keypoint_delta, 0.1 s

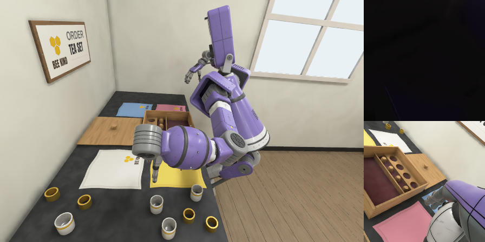R 129 366 1291, 0 100 0, -86 0 -51, 96, tips 15 -12 123, 21 106 124, 4 106 125, -13 107 122. L -49 446 437, 0 100 0, 4 0 -100, 78, tips 15 0 125, 24 -93 125, 6 -93 125, -10 -40 66. Base. Camera 648, 5 49 87, 100 -10 0

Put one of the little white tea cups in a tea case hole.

R500500500t500500500i500500500m500500500r500500500 L500502500502500496498500504t500500500i500500500m501500500r500500500 B500500500
